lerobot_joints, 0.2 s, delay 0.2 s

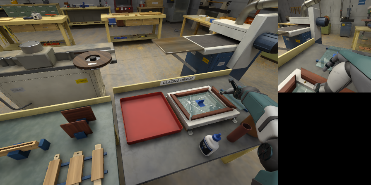R joints -28 48 60 19 55, 755 410 118, 14 63 -76, 97 -23 -1, 25, tips 15 19 124, 15 74 125, 6 43 74. Torso joints 485. Base. Head 59 43. Camera -17 244 622, 38 63 -68, 85 -52 0
{"j1.pos": -27.9, "j2.pos": 48.3, "j3.pos": 60.4, "j4.pos": 19.1, "j5.pos": 55.3, "grip.pos": 26, "thumb_x.pos": 15.3, "thumb_y.pos": 19.2, "thumb_z.pos": 124.3, "index_x.pos": 15.2, "index_y.pos": 74.3, "index_z.pos": 125.4, "middle_x.pos": 6.3, "middle_y.pos": 43.4, "middle_z.pos": 73.8, "t1.pos": 484.7, "forward.pos": 0.0, "left.pos": 0.0, "turn_left.pos": 0.0, "pan.pos": 58.7, "tilt.pos": 43.0}

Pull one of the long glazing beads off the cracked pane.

{"j1.pos": -30.3, "j2.pos": 48.6, "j3.pos": 58.4, "j4.pos": 21.2, "j5.pos": 40.4, "grip.pos": 25, "thumb_x.pos": 15.6, "thumb_y.pos": 19.5, "thumb_z.pos": 124.3, "index_x.pos": 15.6, "index_y.pos": 75.0, "index_z.pos": 125.4, "middle_x.pos": 6.3, "middle_y.pos": 43.5, "middle_z.pos": 73.4, "t1.pos": 484.7, "forward.pos": 0.0, "left.pos": 0.0, "turn_left.pos": 0.0, "pan.pos": 58.6, "tilt.pos": 43.0}
